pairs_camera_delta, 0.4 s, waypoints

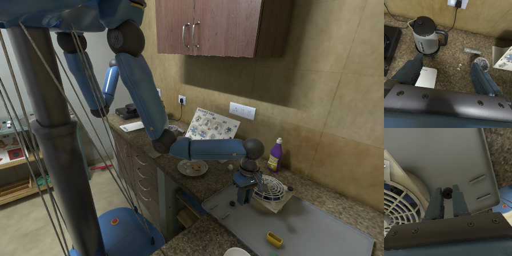R 200 277 691, -3 92 38, -92 13 -37, 21. L -377 -298 1304, 51 48 71, 67 30 -68, 94. Base. Camera 1326, 3 -92 -39

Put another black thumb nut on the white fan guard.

R: position x=+13 y=-55 z=+37 rotation rx=+1.4 ry=-36.3 rz=-15.1 grip=-2 | L: position x=+0 y=+0 z=+0 | base forward=+0 left=+0 turn_left=+0.0
